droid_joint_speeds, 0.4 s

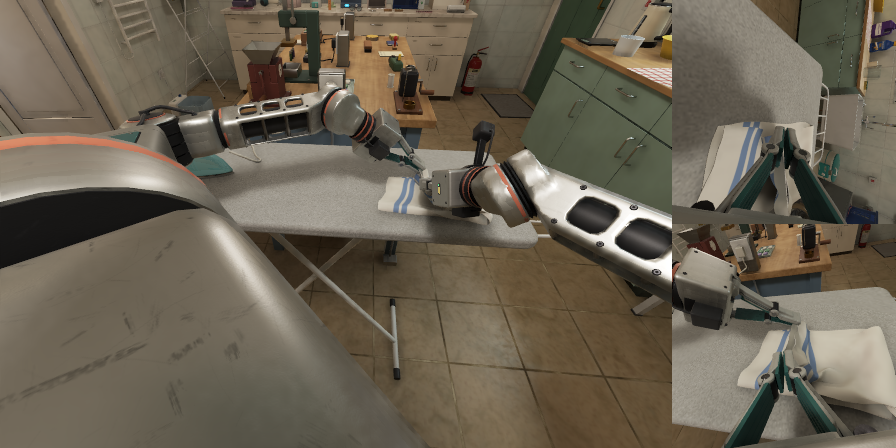R joints 92 -11 -94 71 -137 43 31, 606 327 957, 43 71 -56, 86 -52 0, 2. L joints 52 72 -47 102 -111 48 56, 685 412 930, 70 -38 -60, 37 -53 76, 3. Torso joints 238. Camera 124 63 1327, 46 55 -69, 77 -64 0

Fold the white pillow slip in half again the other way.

[-0.02, -0.06, 0.00, -0.05, 0.03, -0.03, -0.05, 0.98, -0.09, 0.06, 0.05, 0.00, 0.20, -0.14, -0.07, 0.97, 0.000]
